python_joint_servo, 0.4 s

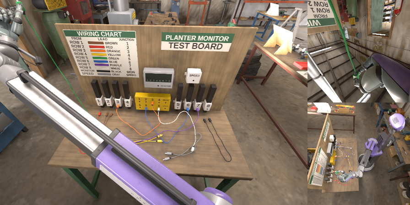R joints -49 110 300 -118 -46 -29, 715 517 1607, 47 -51 72, 75 66 -2, 0, tips 14 37 121, 16 60 122, 7 32 70, -8 28 64, -17 31 56. Torso joints 705. Base. Camera 38 157 1691, 73 -14 -67, -19 -98 0
arm.servo_j([-0.856, 1.927, 0.300, -2.063, -0.805, -0.507])
arm.gripper.move(0.000)
arm.move_thumb(0.014, 0.037, 0.121)
arm.move_index(0.016, 0.060, 0.122)
arm.move_middle(0.007, 0.032, 0.070)
arm.move_ring(-0.008, 0.028, 0.064)
arm.move_little(-0.017, 0.031, 0.056)
torso.move(0.705)
base.move(0.000, 0.000, 0.000)

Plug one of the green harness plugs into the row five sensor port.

arm.move_thumb(0.019, 0.067, 0.106)
arm.move_index(0.023, 0.028, 0.106)
arm.move_middle(0.007, 0.032, 0.071)
arm.move_ring(-0.008, 0.029, 0.063)
arm.move_little(-0.017, 0.031, 0.057)
